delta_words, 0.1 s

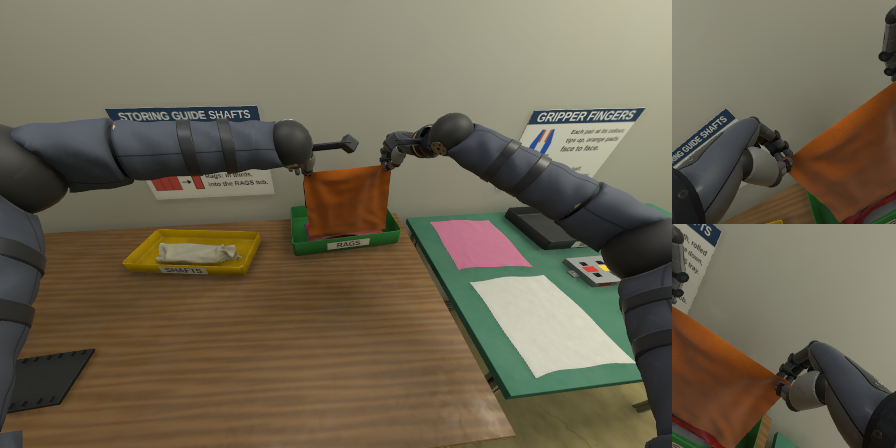R 140 255 582, -14 91 39, -23 -42 88, 0, tips 17 44 122, 21 58 125, 4 56 125, -13 53 122, -27 55 109. L -72 254 541, -1 91 42, 11 42 -90, 0, tips 16 -44 122, 21 -57 125, 4 -54 123, -13 -52 122, -28 -54 109. Base. Head 0 38. Camera 1382, 0 62 79, 100 0 0

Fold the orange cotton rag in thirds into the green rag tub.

R right 0t500509497i499492497m500497498r500500500l500500500 L right 0t501491496i499509497m500501499r500500500 E499501
